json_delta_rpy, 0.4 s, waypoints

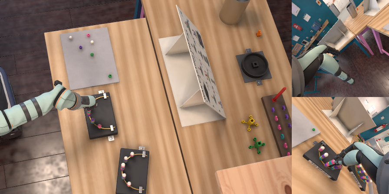R 518 -500 121, 1 -1 -100, 99 -13 1, 0, tips 13 36 105, 20 41 105, 5 39 103. L 511 227 314, 0 0 -100, -100 0 0, 81, tips 13 10 103, 18 -89 104, 3 -90 105. Base. Camera 341 -1144 1874, 21 32 -92, 93 -34 9

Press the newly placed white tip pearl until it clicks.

{"right": {"position": {"x": 7.4, "y": 12.8, "z": 17.0}, "rotation": {"roll": 0.8, "pitch": 0.6, "yaw": 0.6}, "thumb": {"thumb_x": 0.0, "thumb_y": -7.3, "thumb_z": 0.1}, "index": {"index_x": 0.0, "index_y": 9.0, "index_z": 1.0}, "middle": {"middle_x": 0.2, "middle_y": 12.1, "middle_z": 2.1}}, "left": {"position": {"x": 3.1, "y": -2.7, "z": -0.3}, "rotation": {"roll": 0.1, "pitch": 0.1, "yaw": 0.0}}}
